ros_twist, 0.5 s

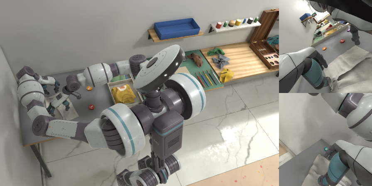R 600 303 96, 1 5 -100, 7 100 5, 75, tips 21 10 153, 30 106 154, 6 106 155. L 789 280 95, -1 -3 -100, 10 99 -3, 36, tips 22 -29 153, 30 -86 155, 6 -86 154. Base. Camera -381 511 1531, 45 -42 -78, -58 -81 10

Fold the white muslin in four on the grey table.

right_twist: {linear: {x: -0.003, y: 0.006, z: -0.076}, angular: {x: 0.01, y: 0.00, z: 0.05}}
right_gripper: {position: 0.076}
right_thumb: {thumb_x: 0.000, thumb_y: 0.000, thumb_z: 0.000}
right_index: {index_x: 0.000, index_y: 0.000, index_z: 0.000}
right_middle: {middle_x: 0.000, middle_y: 0.000, middle_z: 0.000}
left_twist: {linear: {x: -0.014, y: 0.008, z: -0.077}, angular: {x: -0.03, y: 0.00, z: 0.01}}
left_gripper: {position: 0.036}
left_thumb: {thumb_x: 0.000, thumb_y: 0.000, thumb_z: 0.000}
left_index: {index_x: 0.000, index_y: 0.000, index_z: 0.000}
left_middle: {middle_x: 0.000, middle_y: 0.000, middle_z: 0.000}
cmd_vel: {linear: {x: 0.000, y: 0.000}, angular: {z: 0.000}}
